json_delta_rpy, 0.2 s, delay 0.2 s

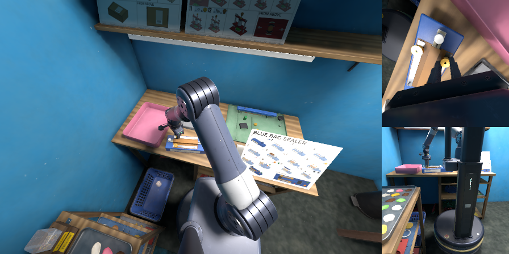R 404 364 867, 1 0 -100, 62 79 0, 22. Base. Head 14 56. Camera 11 172 1605, 54 13 -83, 24 -97 0

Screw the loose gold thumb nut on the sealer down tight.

{"arm": {"position": {"x": -0.4, "y": 0.0, "z": 0.0}, "rotation": {"roll": -0.3, "pitch": 0.2, "yaw": -25.6}, "grip": 0.00}}
